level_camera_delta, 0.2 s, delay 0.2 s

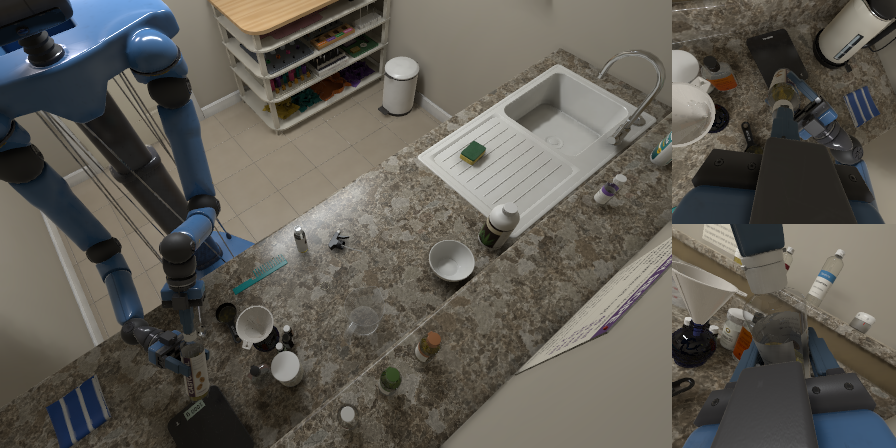R -423 1039 202, 91 -10 -41, -38 -60 -70, 60. L -425 953 273, -5 77 -63, -99 -13 -9, 0. Base. Camera 1215, -4 86 52, 100 4 0

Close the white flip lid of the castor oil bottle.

R501496502499499499494 L499505497500500500501
